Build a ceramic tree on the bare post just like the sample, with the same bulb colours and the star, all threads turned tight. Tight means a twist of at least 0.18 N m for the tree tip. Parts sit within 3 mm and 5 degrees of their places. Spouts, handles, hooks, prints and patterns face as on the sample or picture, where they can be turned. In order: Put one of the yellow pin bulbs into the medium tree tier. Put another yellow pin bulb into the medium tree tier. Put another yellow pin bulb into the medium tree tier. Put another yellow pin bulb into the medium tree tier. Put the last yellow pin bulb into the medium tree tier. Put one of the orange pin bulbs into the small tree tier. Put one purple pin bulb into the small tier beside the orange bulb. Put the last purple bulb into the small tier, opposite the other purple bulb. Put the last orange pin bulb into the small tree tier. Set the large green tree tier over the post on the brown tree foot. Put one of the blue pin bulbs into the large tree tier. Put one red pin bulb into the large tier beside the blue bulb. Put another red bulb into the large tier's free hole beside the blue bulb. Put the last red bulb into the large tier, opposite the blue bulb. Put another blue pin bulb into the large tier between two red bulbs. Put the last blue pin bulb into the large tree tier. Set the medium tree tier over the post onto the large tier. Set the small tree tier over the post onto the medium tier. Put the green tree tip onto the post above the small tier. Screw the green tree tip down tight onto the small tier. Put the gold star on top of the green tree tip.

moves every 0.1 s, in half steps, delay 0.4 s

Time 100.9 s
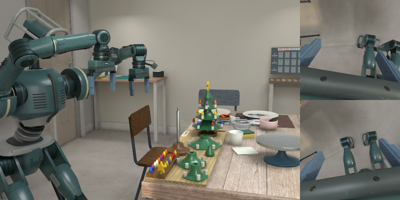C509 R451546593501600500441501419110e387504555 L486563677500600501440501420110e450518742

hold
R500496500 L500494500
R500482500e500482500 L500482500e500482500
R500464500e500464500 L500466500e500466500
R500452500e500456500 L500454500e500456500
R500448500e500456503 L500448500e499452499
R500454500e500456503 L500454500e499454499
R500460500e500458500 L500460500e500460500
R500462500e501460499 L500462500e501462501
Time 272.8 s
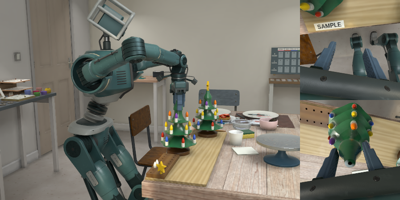C509 R531573631501600501482499598048e484504574 L538585695500600500436500423055e539522769

R500500500500400500500
R500500500500398500500
R500500500501398499500
R500500500501398499500
R500500500500398500500e501508499
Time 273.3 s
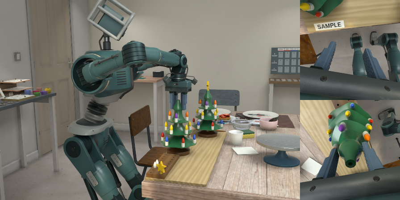C509 R531573631501600501409500541048e484508573 L538585695500600500436500423055e539522769

R500500500499398499500
R500500500499398499500
R500500500500398500500
R500500500500406500500
R500502500500442500500
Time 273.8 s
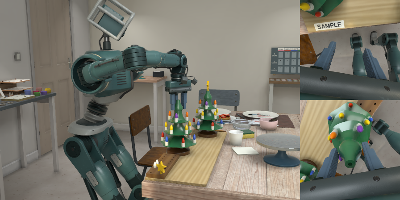C509 R531573631501600501414501448048e485512572 L538585695500600500436500423055e539523769

R500500500500478500500
hold
R500500500500500500493
R500500500500502500500
R500500500500502500493
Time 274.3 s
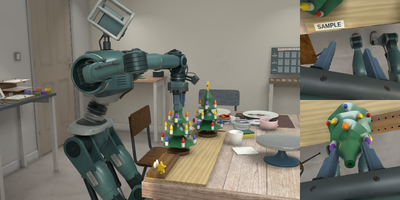C509 R531573631501600501472501404048e485515571 L538585695500600500436500423055e539523769

hold
hold
R500500500500500500493
R500500500500500500504
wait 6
R500502500
hold
hold
R500504500500542500500e499490501
R500504500500586500500
R500506500500602500500
R500506500500604500500
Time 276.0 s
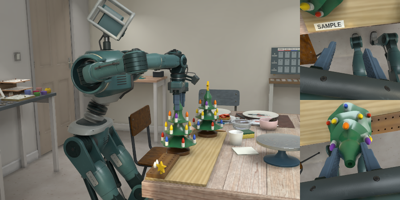C509 R531573631501600501473501404042e485515571 L538585695500600500436500423055e539522769

R500508500501604501500e497486503
R500508500501602501500
R500508500500602500500
R500508500500604500500
R500508500501604501500
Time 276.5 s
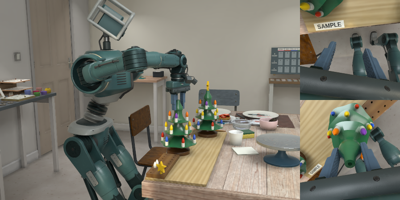C509 R531573631501600501417501444042e485513571 L538585695500600500436500423055e539522769

R500508500501604501500e500486506
R500508500500602503500e499480507
R500508500500602503500
R500508500500604503500
R500508500501604501500
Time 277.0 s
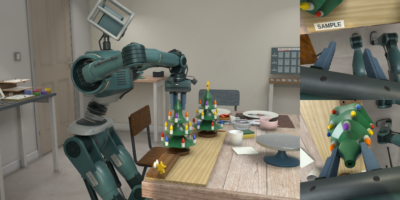C509 R531573631501600501407501537042e484509572 L538585695500600500436500423055e539523769

R500508500501604501500
R500508500501604501500
R500508500501604501500e499482510
R501508499501602501500e499480510
R501508499501602501500e499482510
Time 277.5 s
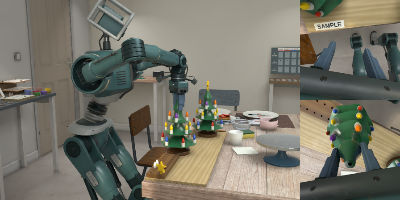C509 R531573631501600501478500597042e484505574 L538585695500600500436500423055e539523769

R501508499501604501500
R501508499501604501500
R501508499499604501500
R501506499499604501500
R501506499499604501500
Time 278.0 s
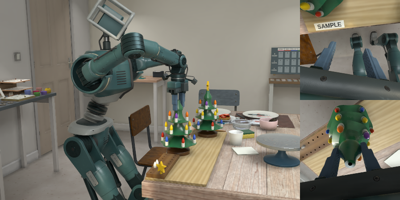C509 R531573631501600501567498574042e483499576 L538585695500600500436500423055e539522769

R501504499501604501500e497474519
R501504499501596501500e494466524
R501504499499560501500
R501504499499522501500
hold
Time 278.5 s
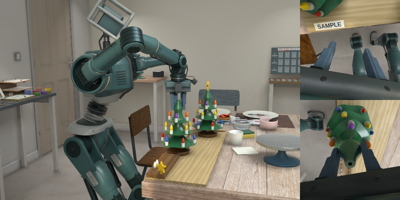C509 R531573631502600501599499486042e482494579 L538585695500600500436500423055e539522769

hold
R500500500500500500500
hold
hold
hold
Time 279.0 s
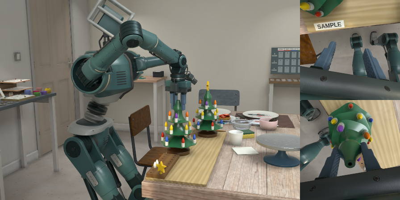C509 R531573631501600501582499443042e482489582 L538585695500600500436500423055e539522769

R501500499500500500510
R501500499500500500506
R500500500
hold
R499502501500484500500
R500502500500444500500
R499502499500412500500
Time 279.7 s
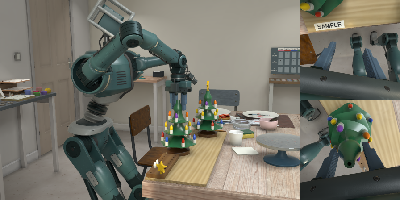C509 R532573631501600501582499443051e481489582 L538585695500600500436500423055e539522769

R500502500500400500500
R500500500500398500500
R500500500500398500500
R500500500500398500500
R500500500500398500500e502516491
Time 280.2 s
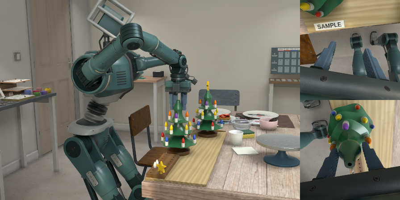C509 R531573631501600501597499477048e482492580 L538585695500600500436500423055e539522769

R500500500501398499500
R500500500501398499500
R500502500500398500500
R500500500500398500500
R500500500500398500500e503514494
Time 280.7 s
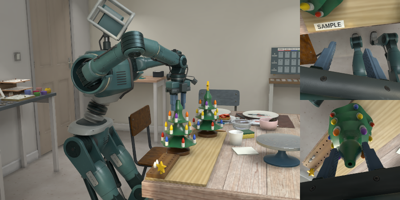C509 R531573631501600501574499568048e483499576 L538585695500600500436500423055e539523769

R500500500501398499500
R500500500501398499500
R500500500500400500500
R500500500499400499500e503512497
R500500500500398497500
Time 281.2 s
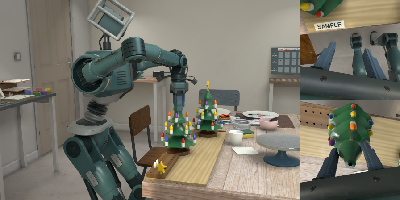C509 R531573631501600501486499599048e484504574 L538585695500600500436500423055e539522769

R500502500500398500500
R500502500500398500500
R500500500500398500500e501510499
R500500500500398500500
R500498500500398500500
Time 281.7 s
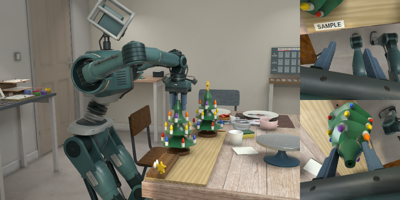C509 R531573631501600501410501545048e484509572 L538585695500600500436500423055e539522769

R500500500500398500500
R500500500500398500500e501506499
R500500500500398500500
R500500500500414500500
R500502500500454500500
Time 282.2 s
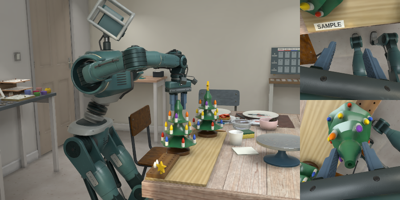C509 R531573631501600501413501451048e485513571 L538585695500600500436500423055e539523769

R500500500500486500500
hold
R500500500500500500493
hold
hold
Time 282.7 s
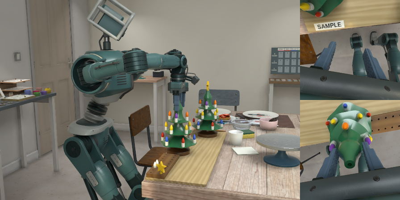C509 R531573631500600501472501404048e485515571 L538585695500600500436500423055e539523769

R500500500500502500493
hold
hold
hold
hold
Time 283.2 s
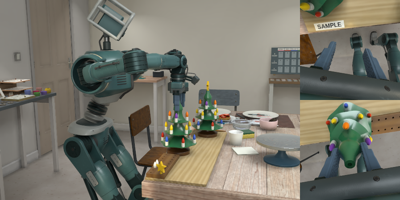C509 R531573631501600501474501404042e485515571 L538585695500600500436500423055e539523769

R500502500500544500500
R500502500500590500500
R500504500500606500500e497484503
R500504500500606500500
R500506500500606500500
R500506500500608500500
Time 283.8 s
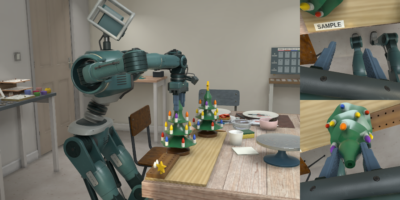C509 R531573631501600501451501413042e485515571 L538585695500600500436500423055e539523769

R500508500500608500500
R500508500500606500500e499484504
R500510500501606501500e497484503
R500510500501608501500e499486504
R500510500500608503500
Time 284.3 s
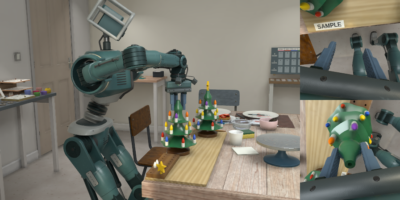C509 R531573631501600501400501495042e485512572 L538585695500600500436500423055e539523769

R500512500500608503500
R500512500501608501500
R500512500501606501500
R500512500501606501500e499486507
R500512500501608501500e499480510
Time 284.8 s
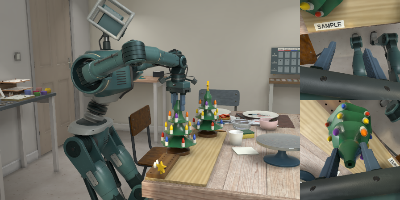C509 R531573631501600501443500582042e484507573 L538585695500600500436500423055e539522769

R500512500501608501500e499482510
R500512500501606501500e499484510
R500512500501608501500e499484510
R500512500501604501500e499484510
R500512500501588501500
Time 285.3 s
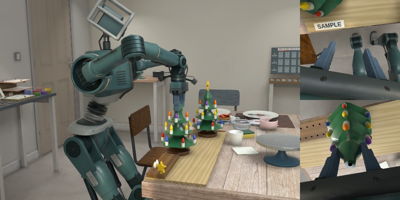C509 R531573631502600500540499591042e484502575 L538585695500600500436500423055e539522769

R500512500501572501500
R500512500501556501500
R500512500501546501500
R500512500501538501500
R500512500501532501500
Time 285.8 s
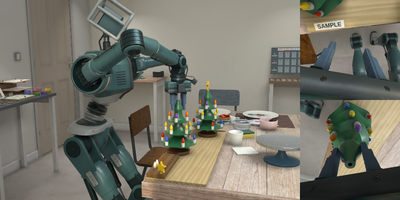C509 R531574631502600500597498523042e483497578 L538585695500600500436500423055e539523769

R500512500501518501500
hold
R500512500500502500500
hold
hold
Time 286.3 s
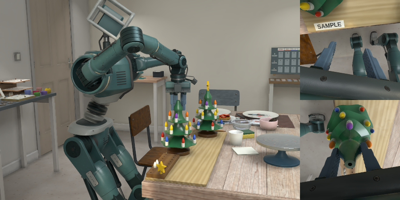C509 R531574631501600501599499486042e482494579 L538585695500600500436500423055e539523769

R500510500500508500500
R500510500500516500500
R500510500501518501500
R500510500501518501500
hold
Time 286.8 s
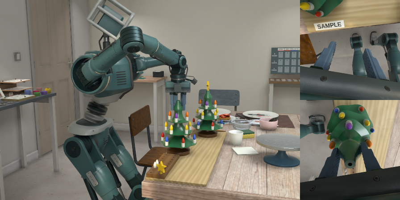C509 R531574631502600501599499484042e482494579 L538585695500600500436500423055e539523769

hold
R500510500499502501500
hold
hold
R500510500500504500500
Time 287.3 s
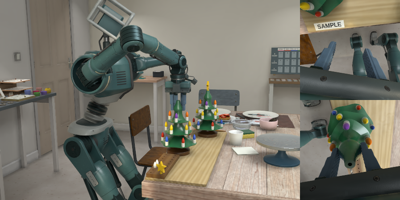C509 R531574631501600501596499472042e482494579 L538585695500600500436500423055e539523769

R500510500500508500500
R500510500501510501500
R500510500501508501500
hold
hold
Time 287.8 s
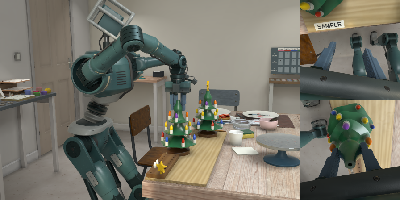C509 R531574631502600500595499470042e482493580 L538585695500600500436500423055e539523769

R501510499500508500500
R500510497500516500500
R500508500500518500500
R500508500499516501500
R500508500500512500500
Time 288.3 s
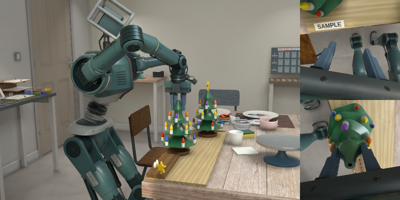C509 R531574631501600501594499465042e482493580 L538585695500600500436500423055e539523769

hold
hold
R500504500
R500500500500502500511
R500498500
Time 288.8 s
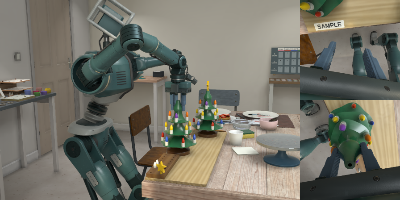C509 R531574631502600501589499454041e482492580 L538585695500600500436500423055e539523769

hold
hold
hold
hold
R500480500
R500464497500498500500
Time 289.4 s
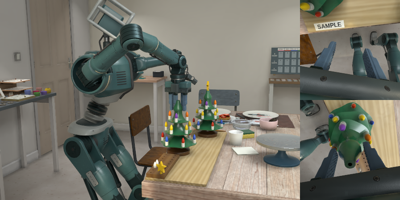C509 R531574631502600501588499453052e482492580 L538585695500600500436500423055e539523769

R496470483500492500500
R490488467499486501493
R485508451500476500500
R480522442500468500493
R481530437500464500500
R481532437500464500493e467524459
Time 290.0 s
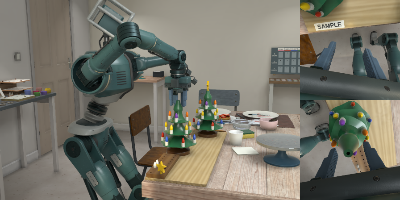C509 R531568628502600501590499456051e479490579 L538585695500600500436500423055e539523769

R480532439500464500500
R480532439499464501493
R481534437499464501500
R482532439500464500493e461546460
R481530437500464500500e457548461
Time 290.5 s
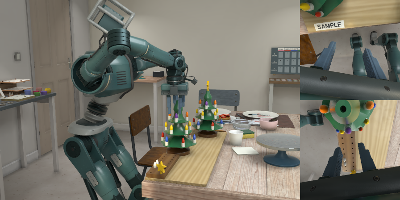C509 R525575612501600501599499486033e470496568 L538585695500600500436500423055e539523769

R481532437499464499500
R482532439499464499500
R481532440500464500500e460542475
R481532437500464500500e455542476
R481532437500464500500
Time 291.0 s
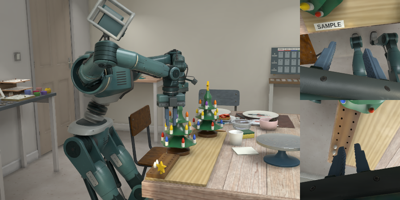C509 R520584595501600501598499521019e460507557 L538585695500600500436500423055e539523769

R481530440499464499500
R481530440499464499500e463534488
R481532437500464500500e464536489
R481532437500464500500e468524493
R483534441499466499500
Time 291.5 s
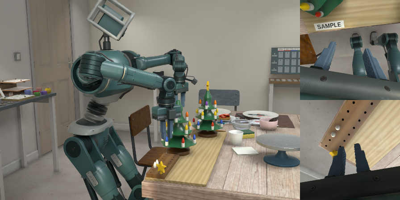C509 R514592578501600501585499553019e448516551 L538585695500600500436500423055e539522769

R484536448499468499500
R490532469500478500500
R496524486500490500500
R500512497499496501500
R500504500
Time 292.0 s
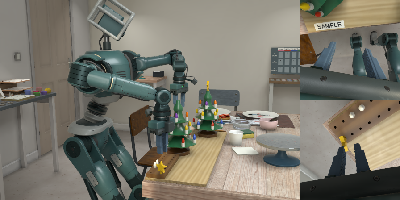C509 R509602561502600500563499578019e438524548 L538585695500600500436500423055e539523769

R500500500
hold
R500502500
R500516500
R499530501
